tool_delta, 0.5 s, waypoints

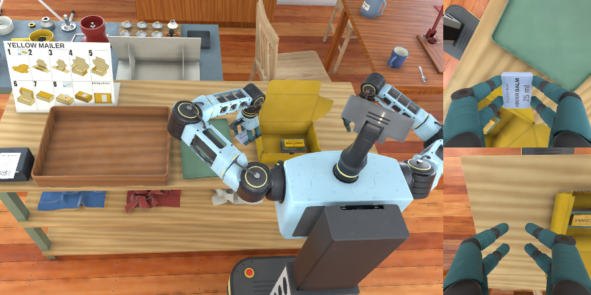R 598 1107 982, 3 100 1, -100 3 -7, 24, tips 19 -20 131, 19 20 131, -19 20 131, -19 -20 131. L 168 1148 939, -1 100 1, -64 -1 77, 39, tips 19 27 130, 19 -28 130, -19 -28 130, -19 27 130. Base. Camera 1275, 5 79 61, 100 -7 0

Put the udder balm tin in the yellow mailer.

R500499500500500500501t500500500i500501500m500500500r500500500 L394437503501499568485t500481494i500531487m500531487r500469487 B500500500
